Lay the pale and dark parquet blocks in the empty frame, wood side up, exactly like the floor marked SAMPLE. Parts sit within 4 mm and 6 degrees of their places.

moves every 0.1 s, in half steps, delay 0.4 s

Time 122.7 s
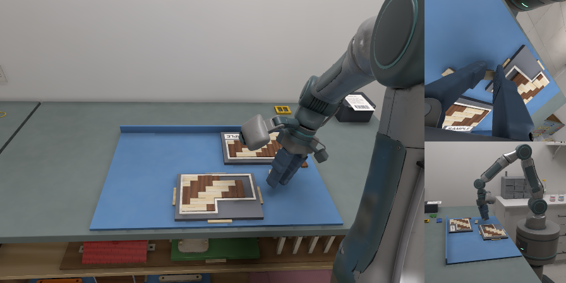C538 R542641383469594487412466467018e558520316

R484502494500510502500
R496498496
R500498498
hold
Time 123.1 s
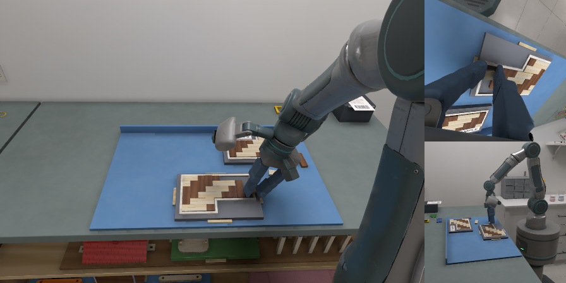C538 R530642378467594496406467493018e555518308

hold
hold
hold
hold
hold
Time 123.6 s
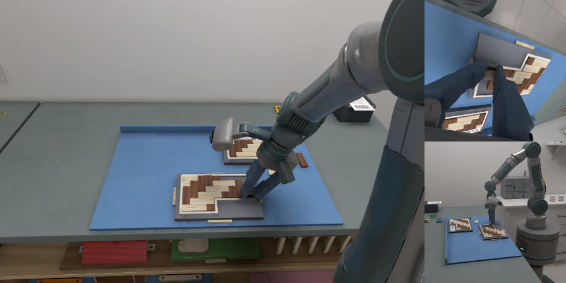C538 R529642377466594497406466495018e555518308

R502500498
R502502498500502500500
R502506498
R500506498
hold
R498498496502500500503
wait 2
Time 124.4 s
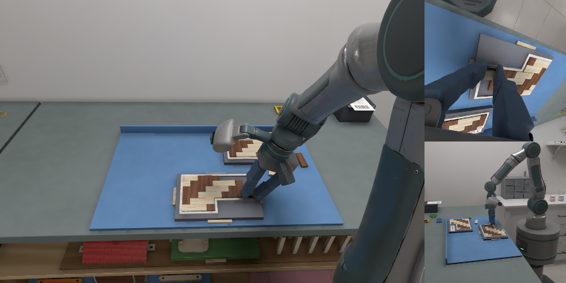C538 R529643377466594497406466496018e555518308

hold
hold
hold
R500486498
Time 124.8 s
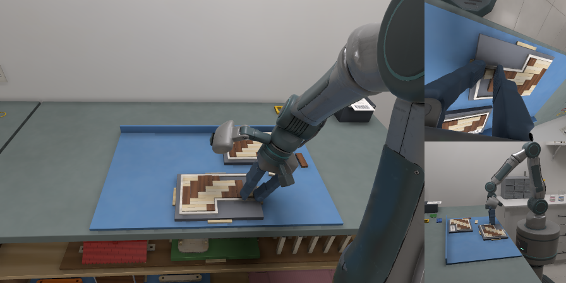C538 R529643377466594498406466496021e555518308

R504476502
R518476520500504496500
R535484545500510490540
R555492571500518486540
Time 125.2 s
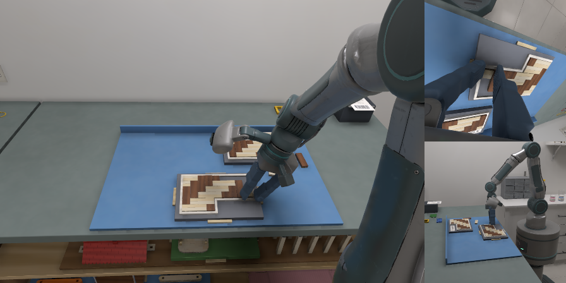C538 R529643377466594498406466496021e555518307

R567496585500522484540
R565504583500520484540
R557510569500518484526
R539514549500514488500
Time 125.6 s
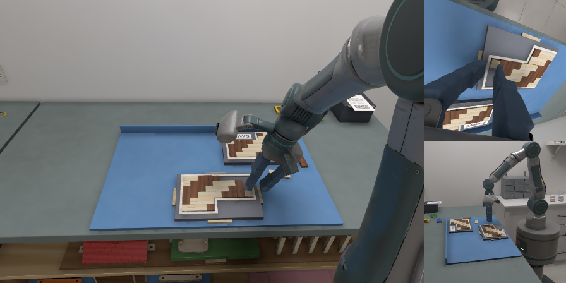C538 R536639386472596500404472503021e555518310

R524514528500508494500
R510508512500504496500
hold
hold
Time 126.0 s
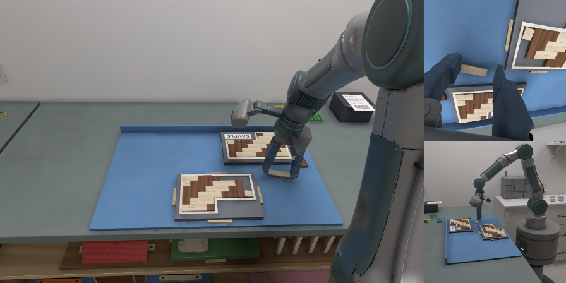C538 R547641400481598502403481515063e557521320

R500498498502500500500
hold
hold
R498506498
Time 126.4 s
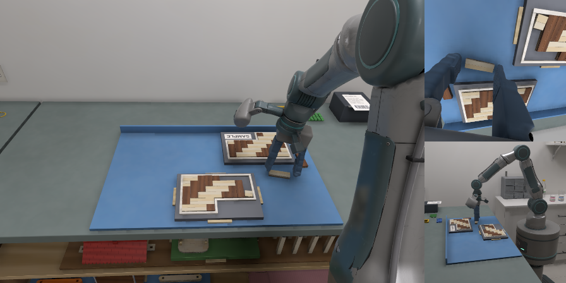C538 R549643403483599502403483518063e557523324

R498516498
R498520498
R498516498
R498510498
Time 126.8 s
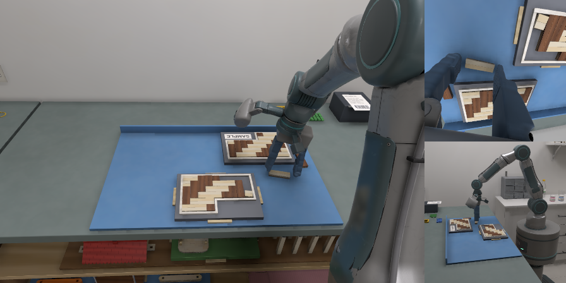C538 R549643403483599503403483517063e557523324

R498504498
hold
R500498498
R500498498500500500494
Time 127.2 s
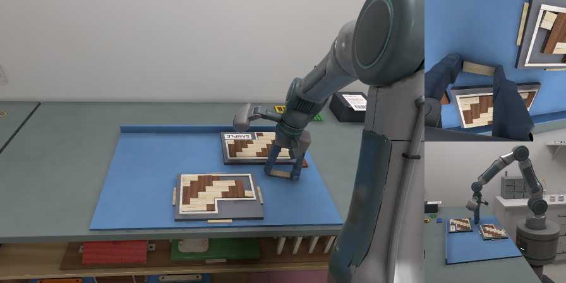C538 R549648403483599503403483517063e557524326

hold
hold
hold
hold
hold
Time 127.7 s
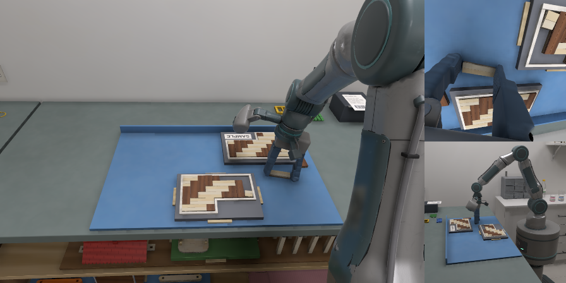C538 R549648403483599503403483517060e557524327

R500486498
R496474496
R478464492500496500500
R454462485500490500500
R430472479500486500500
R412484473500484500500
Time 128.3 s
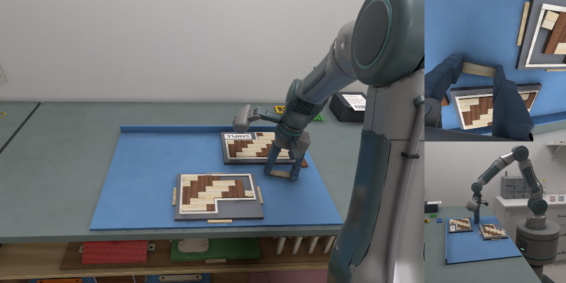C538 R549646403483599503403483517059e557523325

R404494470500484500500
R406496470500484500500
R416502473500484502500
R430504479500486502500
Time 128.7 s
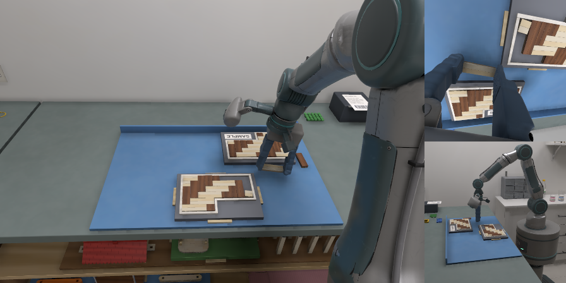C538 R538640400483599501402483510059e553521320

R450506485500490502500
R470506489
R488504494500498502500
R496500496
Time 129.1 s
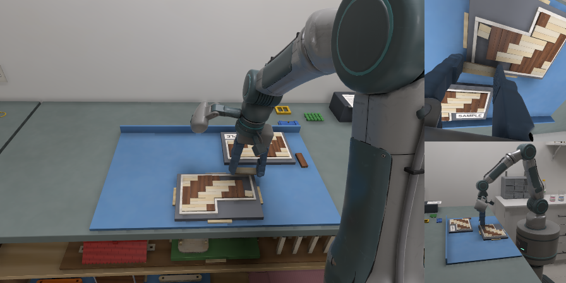C538 R521640395484599500401484500059e548521318

R500498498
hold
hold
hold
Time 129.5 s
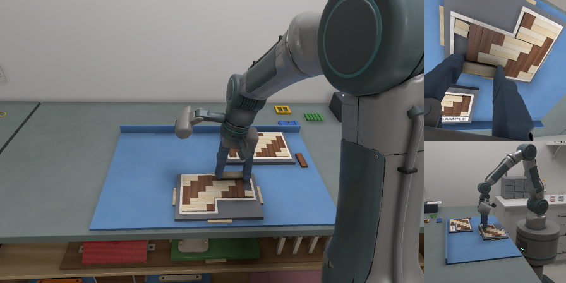C538 R513642393484599499402484495059e546521319

R502500498
R502502500
R502506500
R500506498
hold
R498498496
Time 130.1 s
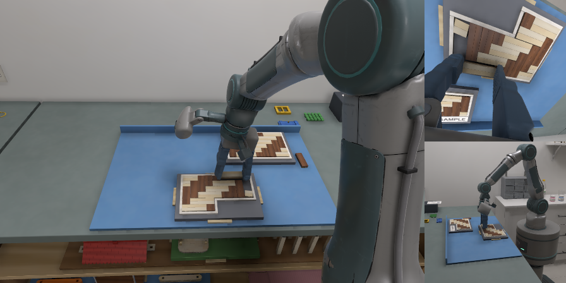C538 R513642393483599499402483495059e546522319

R500500496
R500502496500500500504
hold
hold
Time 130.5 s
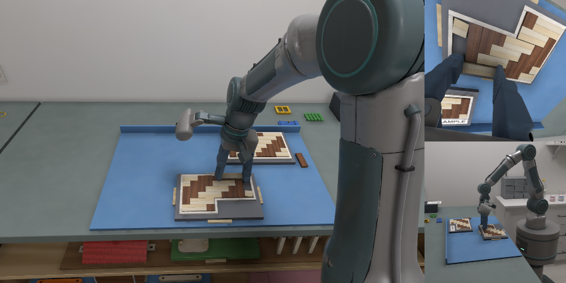C538 R513643393483599499402483495059e546522320

hold
hold
hold
R500486500
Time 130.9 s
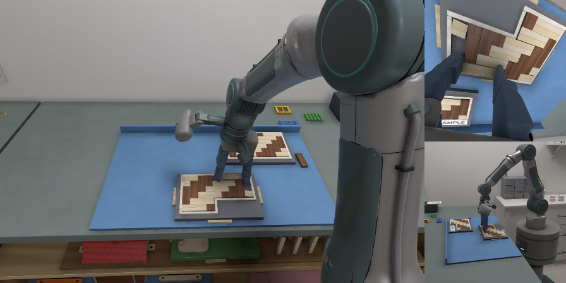C538 R513644392483599499402483495064e546522320

R504476500500498500500
R522476504500486500500
R546482511500470500500
R570490519500452500500
R588496523500440500500
